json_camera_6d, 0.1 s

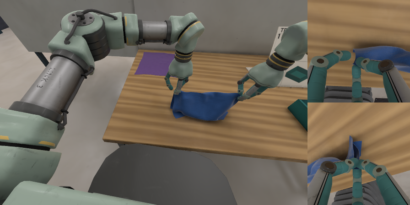R 362 -23 500, -15 63 76, 34 76 -56, 0, tips 0 -8 144, 0 2 147, -11 2 145. L 103 -58 548, 0 66 75, 89 -34 30, 12, tips 0 3 143, 22 -12 146, -9 -11 142. Base. Head 9 49. Camera 1278, 0 -66 -75
{"right": {"position": [0.362, -0.023, 0.500], "rotation": [0.928, -0.174, 0.329, 0.340, 0.756, -0.559], "gripper": 0.000, "thumb": [0.000, -0.008, 0.144], "index": [0.000, 0.002, 0.147], "middle": [-0.011, 0.002, 0.145]}, "left": {"position": [0.103, -0.058, 0.548], "rotation": [-0.458, -0.668, 0.586, 0.889, -0.343, 0.303], "gripper": 0.012, "thumb": [0.000, 0.003, 0.143], "index": [0.022, -0.012, 0.146], "middle": [-0.009, -0.011, 0.142]}, "base": [0.000, 0.000, 0.000], "head": [0.149, 0.849]}

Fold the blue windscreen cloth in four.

{"right": {"position": [0.359, -0.044, 0.489], "rotation": [0.935, -0.208, 0.289, 0.344, 0.737, -0.582], "gripper": 0.016, "thumb": [0.000, 0.006, 0.136], "index": [-0.024, -0.014, 0.125], "middle": [0.012, -0.006, 0.130]}, "left": {"position": [0.093, -0.080, 0.529], "rotation": [-0.591, -0.606, 0.532, 0.806, -0.443, 0.392], "gripper": 0.008, "thumb": [0.000, -0.008, 0.136], "index": [0.022, -0.013, 0.147], "middle": [-0.002, -0.002, 0.137]}, "base": [0.000, 0.000, 0.000], "head": [0.152, 0.850]}
